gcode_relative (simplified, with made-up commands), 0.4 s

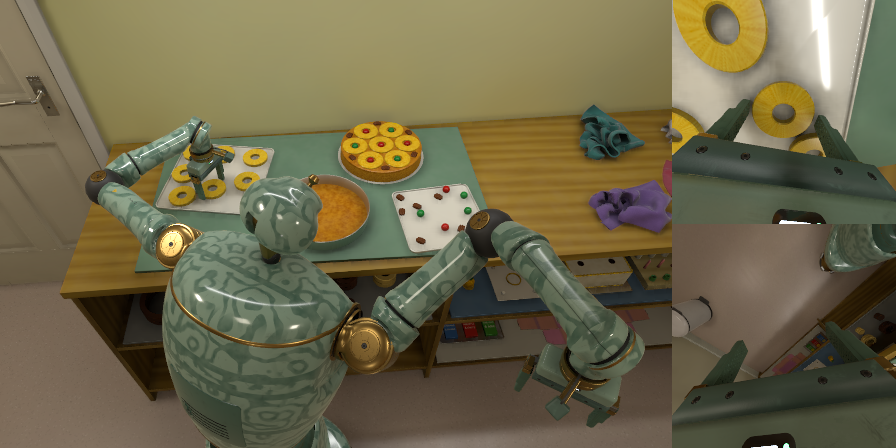R 179 -570 266, 1 0 -100, 0 100 0, 110. L 461 490 37, -1 0 -100, -100 -8 1, 91. Base. Camera -276 -423 1078, 57 35 -75, 51 -86 -2

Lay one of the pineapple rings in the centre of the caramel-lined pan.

T2 G91 G1 X-0.2 Y0.4 Z-3.4 A0.0 B0.0 C0.0 S74.0
